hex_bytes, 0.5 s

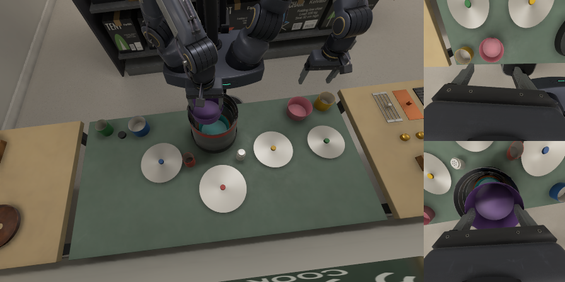R -45 590 395, -1 100 0, -100 -1 -2, 89. L 359 595 500, 0 100 0, -100 0 -1, 91. Base. Camera 831, -4 92 40, 100 4 0

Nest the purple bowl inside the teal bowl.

78C6DAAFA8198007FF2AE7FF7FD8018008008002C4800800800
